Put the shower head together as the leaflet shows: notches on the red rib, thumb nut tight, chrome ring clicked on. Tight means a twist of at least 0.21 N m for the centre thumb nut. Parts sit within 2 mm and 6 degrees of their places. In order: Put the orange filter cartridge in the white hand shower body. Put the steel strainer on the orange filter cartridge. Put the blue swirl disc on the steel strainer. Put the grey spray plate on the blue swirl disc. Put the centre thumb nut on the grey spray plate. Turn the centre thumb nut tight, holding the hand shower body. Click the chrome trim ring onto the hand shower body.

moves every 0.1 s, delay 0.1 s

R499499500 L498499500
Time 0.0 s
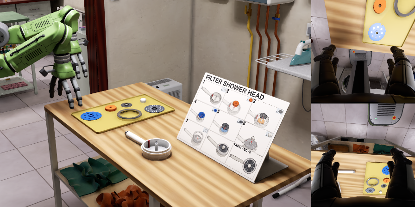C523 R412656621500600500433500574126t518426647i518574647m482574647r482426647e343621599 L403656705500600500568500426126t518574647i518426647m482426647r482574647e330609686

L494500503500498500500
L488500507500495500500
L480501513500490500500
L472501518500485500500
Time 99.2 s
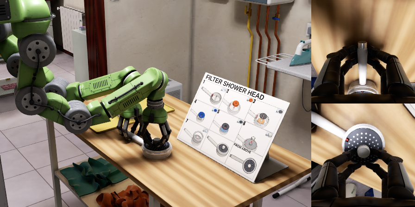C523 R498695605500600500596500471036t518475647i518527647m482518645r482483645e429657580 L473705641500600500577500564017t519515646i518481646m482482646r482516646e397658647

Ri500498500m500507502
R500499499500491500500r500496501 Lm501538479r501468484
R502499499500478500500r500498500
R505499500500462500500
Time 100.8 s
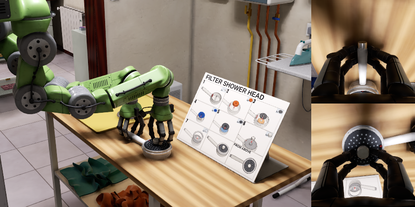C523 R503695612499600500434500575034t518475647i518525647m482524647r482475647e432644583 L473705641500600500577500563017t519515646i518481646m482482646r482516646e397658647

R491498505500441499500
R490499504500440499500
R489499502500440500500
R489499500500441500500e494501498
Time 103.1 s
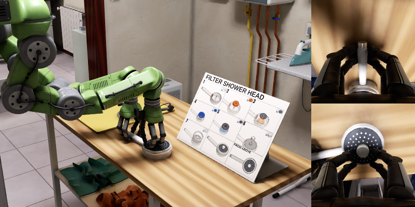C523 R495694607500600500549501413034t518475647i518525647m482524647r482475647e424644579 L473705641500600500577500564017t519515646i518481646m482482646r482516646e397659647

R498499500
hold
Rt500504500i500495500m500496500r500504500
Rt500505500i500494500m500495500r500505500
Rt500505500
Rt500505500i500498500m500495500r500505500
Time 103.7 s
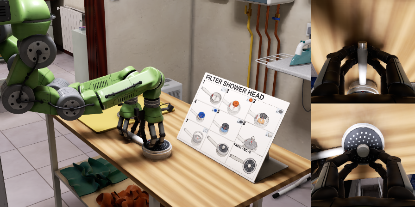C523 R495694607500600500549501413027t518479647i518522647m482520647r482479647e424644579 L473705641500600500577500564017t519515646i518481646m482482646r482516646e397659647

Rt500502499i500496498m500498499r500502499
Rt500506498i500491497m500494498r500506498
Rt500509496i500485495m500490496r500510496
Rt500510496i500485495m500489496r500510496 Lt499471482i501540475m501537479r501468484
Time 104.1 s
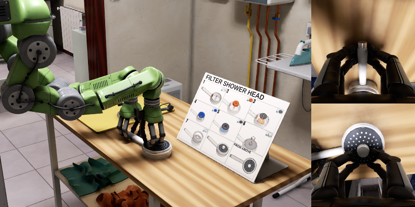C523 R495695607500600500549501413025t518480647i518521647m482515645r482485645e424644579 L473705641500600500577500564017t519515646i518481646m482482646r482516646e397659647

Rt500511496i500484495r500508497 Li501540475m501537479r501468484
Li501540475m501537479r501468484
Rt500510497r500502500 Li501540476m501537479r501468484
Ri500485495m500499500 Li501540476m501537479r501468484
R498499501500503500500
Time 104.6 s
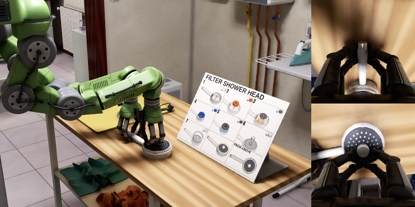C523 R495695607500600500549500413024t518480646i518520647m482507642r482492642e424644579 L473705641500600500577500564017t518515646i518482646m482482646r482516646e397659647

R498499503500515500500
R497499505500529500500
R497499508499544499500
R498499509499555500500
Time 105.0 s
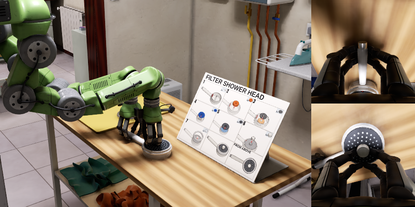C523 R494695609500600500514500401024t518480647i518520647m482507642r482492642e424646579 L473705641500600500577500564017t518515646i518482646m482482646r482516646e397659647

R501499510500559500500
R503499509500559500500
R504499508500560499500
R505499507500560499500
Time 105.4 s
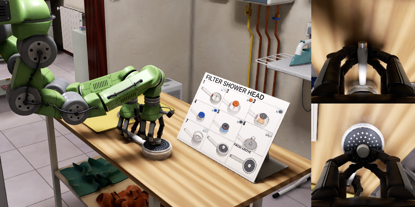C523 R496695613500600500436500423024t518480647i518520647m482507642r482492643e427650582 L473705641500600500577500564017t518515646i518482646m482482646r482516646e397659647

R507499505500560500500
R508499503500560500500
R508499501500560500500
R508499499500560500500
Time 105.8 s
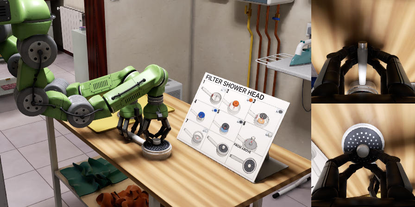C523 R499695614500600500400500497024t518480647i518520647m482507642r482492643e432654584 L473705641500600500577500564017t518515646i518482646m482482646r482516646e397659647

R508499497500560500500e510503502
R507499496500560500500e508499501
R506499494500559500500e506500500 Le501493500
R504499493500559500500e506501499
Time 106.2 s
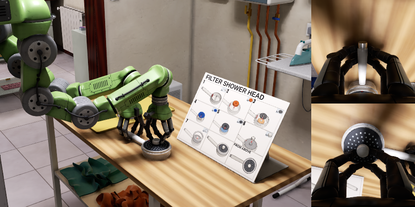C523 R503695613500600500431499573024t518480647i518520647m482507642r482492643e435655584 L473705641500600500577500563017t518515646i518482646m482482646r482516646e397659647

R503499492499559500500e504501498
R501499491499560500500e502500497
R499499491500560499500e499500497
R497499491500560499500e496500496 Le501499500
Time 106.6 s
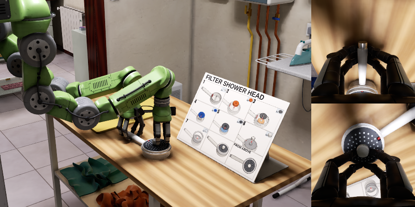C523 R504695609500600500508500600024t518480647i518520647m482507642r482492643e435655583 L473705641500600500577500563017t518515646i518482646m482482646r482516646e397658647

R494499491500560500500e496500496
R492499492500560500500e494499496 Le502500500
R491499494500560500500e494500496
R490499496500560500500e492499497 Le502501500
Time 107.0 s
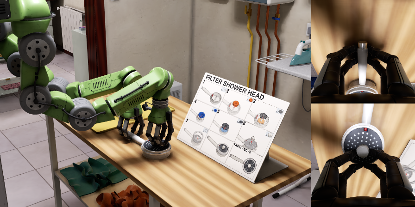C523 R502695606500600500580500560024t518480647i518520647m482507642r482492643e432655581 L473705641500600500577500563017t518515646i518482646m482482646r482516646e397658647

R489499498500560500500e493500497
R489499500500557500500e493501498
R490499501500547500500e495503499
R492499502500534500500e497503500
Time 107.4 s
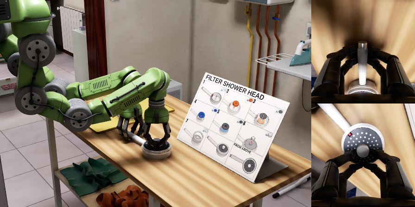C523 R499695605500600500599500486024t518480647i518520647m482507642r482492643e429656580 L473705641500600500577500564017t518515646i518482646m482482646r482516646e397658647

R495499501500518500500
R498499501
hold
hold
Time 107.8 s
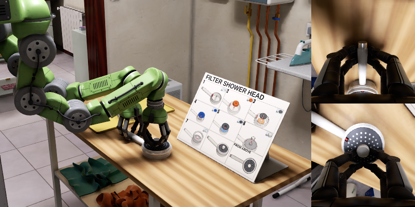C523 R498695605500600500596500471024t518480647i518520647m482507642r482492643e429656580 L473705641500600500577500564017t518515646i518482646m482482646r482516646e397659647

Rt501507498i499490497
Rt500502500i500498500
Rt500499500i500501500m500501500r500499500
Rt500498500i500501500m500502500r500498500
Rt500498499i500501499m500503500r500497500
Rt500497499i500502499m500503500r500497500
Rt500496500i500504500m500510502r500490502
Ri500504500m500512503r500488503
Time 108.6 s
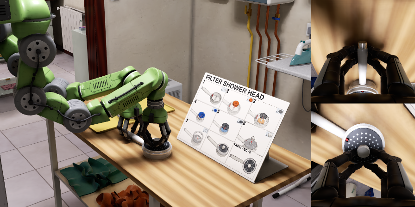C523 R498695605500600500596500471031t518477646i518524647m482510642r482490643e429656580 L473705641500600500577500564017t518515645i518482646m482482646r482516646e397659647

Ri500502500m500512503r500489503
Ri500499500m500508502r500492502
R499499500500496500500m500505502
R501499499500485500500i500499500m500503501r500497501
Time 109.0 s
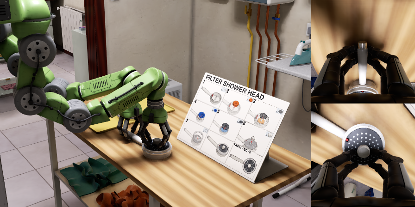C523 R498695605500600500596500471035t518475647i518526647m482522646r482478646e429656580 L473705641500600500577500564017t518515645i518482646m482482646r482516646e397659647

R504499499500471500500t501500500
R506499500500456500500
R507499502500445500500
R508499503501441499500
